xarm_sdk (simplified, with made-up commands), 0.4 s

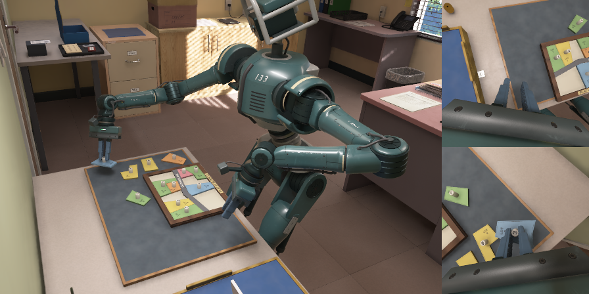R 597 -253 85, 23 37 -90, 86 -51 1, 13. L 360 306 156, 38 -20 -90, -46 -89 0, 24. Base. Camera 787 1065 838, -41 -78 -48, -89 45 4
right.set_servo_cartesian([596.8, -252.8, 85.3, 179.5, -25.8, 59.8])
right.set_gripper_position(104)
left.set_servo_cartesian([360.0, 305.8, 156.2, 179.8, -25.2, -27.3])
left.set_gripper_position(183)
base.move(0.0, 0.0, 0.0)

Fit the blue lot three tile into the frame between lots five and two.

right.set_servo_cartesian([569.4, -214.5, 85.4, 179.1, -26.2, 42.2])
right.set_gripper_position(51)
left.set_servo_cartesian([359.9, 305.8, 156.3, 179.8, -25.2, -27.3])
base.move(-0.2, 0.2, 0.0)
